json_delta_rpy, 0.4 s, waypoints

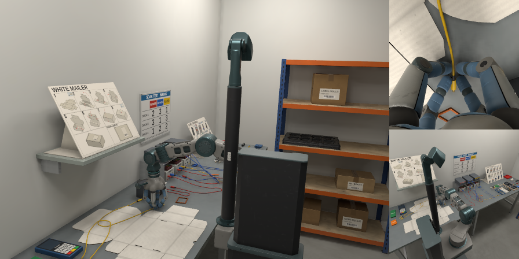R 184 597 19, 7 -4 -100, 96 26 6, 17, tips 0 -18 157, 18 0 157, 0 18 157, -19 0 157. Base. Camera -1210 -106 731, 92 33 -20, 35 -94 3

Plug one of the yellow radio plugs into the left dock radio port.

{"arm": {"position": {"x": 0.8, "y": -0.1, "z": 1.5}, "rotation": {"roll": -0.1, "pitch": -0.2, "yaw": 0.0}, "grip": 0.05, "thumb": {"thumb_x": 0.0, "thumb_y": 5.5, "thumb_z": 0.1}, "index": {"index_x": -3.9, "index_y": 0.0, "index_z": 0.1}, "middle": {"middle_x": 0.0, "middle_y": -5.0, "middle_z": 0.0}, "ring": {"ring_x": 5.0, "ring_y": 0.0, "ring_z": 0.0}}}
